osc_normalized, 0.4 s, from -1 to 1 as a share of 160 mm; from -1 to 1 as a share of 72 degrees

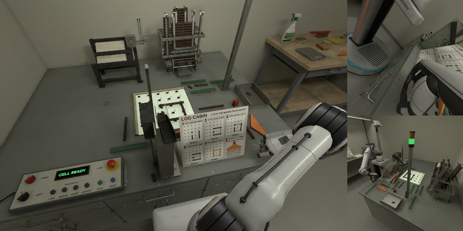R 363 -461 823, 22 0 -97, -5 100 -1, 17, tips 24 40 154, 24 94 156, 9 62 90, -14 59 80, -31 59 73. Base. Head -12 47. Camera 18 137 1642, 67 -14 -73, -21 -98 0

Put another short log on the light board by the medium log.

[0.379, -0.030, 0.084, -0.062, -0.158, 0.294, 0.96, 0.000, 0.000, 0.000, 0.000, 0.000, 0.000, 0.000, 0.000, 0.000, 0.002, 0.010, -0.007, -0.004, 0.006, -0.003, 0.000, 0.000, 0.000, 0.000, 0.000]
